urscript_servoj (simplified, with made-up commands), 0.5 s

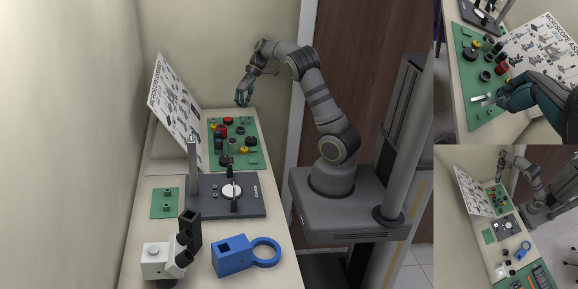R joints 46 33 -33 80 51 90 -120, 302 -360 902, 0 0 -100, 82 57 0, 5, tips 13 30 104, 20 46 105, 5 50 105. Torso joints 428. Base. Camera 469 915 1597, -4 -82 -57, -100 6 -2
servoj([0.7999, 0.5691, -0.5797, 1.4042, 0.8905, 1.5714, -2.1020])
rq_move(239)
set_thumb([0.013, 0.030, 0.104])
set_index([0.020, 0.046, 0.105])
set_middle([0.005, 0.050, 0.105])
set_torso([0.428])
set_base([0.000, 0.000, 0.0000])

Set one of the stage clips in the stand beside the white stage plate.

servoj([0.5040, -0.0048, -0.5366, 1.8091, 0.6570, 1.4313, -1.7747])
rq_move(255)
set_thumb([0.013, 0.039, 0.101])
set_index([0.019, 0.042, 0.104])
set_middle([0.005, 0.044, 0.103])
set_base([0.000, 0.000, -0.0001])
